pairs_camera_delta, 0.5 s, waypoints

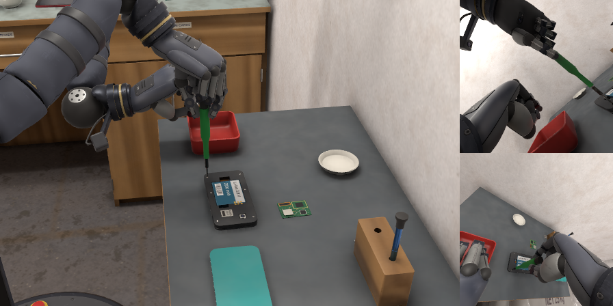R -40 -67 946, 4 88 48, 98 6 -19, 3, tips 15 34 124, 16 59 125, 6 45 63, -10 43 56, -22 42 50. L -37 -83 1072, 85 30 42, -50 68 53, 0, tips 21 -44 80, 18 -48 125, 6 -43 74, -10 -40 67, -22 -39 60. Base. Camera 1489, -1 -83 -56

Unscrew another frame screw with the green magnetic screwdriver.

R: position x=+1 y=+4 z=+0 rotation rx=-0.4 ry=-32.2 rz=-21.3 grip=-3 thumb thumb_x=+2 thumb_y=+18 thumb_z=-6 index index_x=+4 index_y=-18 index_z=-8 middle middle_x=+0 middle_y=+0 middle_z=+0 ring ring_x=+0 ring_y=-1 ring_z=+0 little little_x=+0 little_y=+0 little_z=+0 | L: position x=+0 y=+1 z=+0 rotation rx=+0.0 ry=+0.0 rz=+0.0 thumb thumb_x=+0 thumb_y=+0 thumb_z=-1 index index_x=+0 index_y=+0 index_z=+0 middle middle_x=+0 middle_y=+0 middle_z=+0 ring ring_x=+0 ring_y=+0 ring_z=+0 little little_x=+0 little_y=+0 little_z=+0 | base forward=+0 left=+0 turn_left=+0.0
